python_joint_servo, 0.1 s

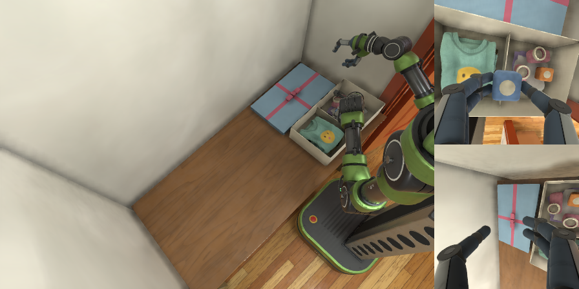R joints 15 -15 129 25 -45 152, 518 -282 316, 53 0 -85, -84 -10 -53, 54, tips 0 -36 145, 12 35 146, -12 35 146. L joints -49 -2 99 25 -52 131, 376 -163 162, 23 -14 -96, 4 -99 15, 41, tips 0 29 145, 12 -29 146, -12 -29 147. Torso joints 757. Base. Camera 160 585 1257, 41 -19 -89, -66 -73 -15
right.servo_j([0.256, -0.264, 2.245, 0.438, -0.792, 2.660])
right.gripper.move(0.054)
right.move_thumb(0.000, -0.036, 0.145)
right.move_index(0.012, 0.035, 0.146)
right.move_middle(-0.012, 0.035, 0.146)
left.servo_j([-0.863, -0.029, 1.721, 0.429, -0.911, 2.285])
left.gripper.move(0.041)
left.move_thumb(0.000, 0.029, 0.145)
left.move_index(0.012, -0.029, 0.146)
left.move_middle(-0.012, -0.029, 0.147)
torso.move(0.757)
base.move(0.000, 0.000, 0.000)

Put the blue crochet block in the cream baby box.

right.servo_j([0.256, -0.264, 2.245, 0.440, -0.793, 2.660])
right.move_thumb(0.000, -0.036, 0.146)
left.servo_j([-0.971, 0.050, 1.620, 0.401, -0.862, 2.337])
left.gripper.move(0.026)
left.move_thumb(0.000, 0.020, 0.143)
left.move_index(0.012, -0.021, 0.144)
left.move_middle(-0.012, -0.020, 0.145)
